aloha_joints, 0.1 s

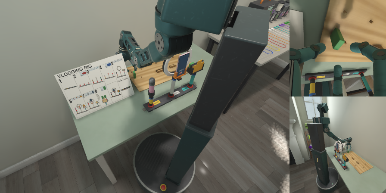R joints 35 40 59 21 -104 105, 456 -280 102, -36 -15 -92, -62 -70 35, 56, tips 0 -36 152, 32 18 153, -31 18 153. Torso joints 699. Base. Camera -78 481 846, 32 -57 -76, -87 -49 0
[0.618, 0.696, 1.033, 0.365, -1.813, 1.840, 0.38, 0.000, -0.036, 0.152, 0.032, 0.018, 0.153, -0.031, 0.018, 0.153, 0.699, 0.000, 0.000, 0.000]

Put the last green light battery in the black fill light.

[0.619, 0.697, 0.951, 0.354, -1.735, 1.809, 0.38, 0.000, -0.036, 0.152, 0.032, 0.018, 0.153, -0.031, 0.018, 0.153, 0.699, 0.000, 0.000, 0.000]
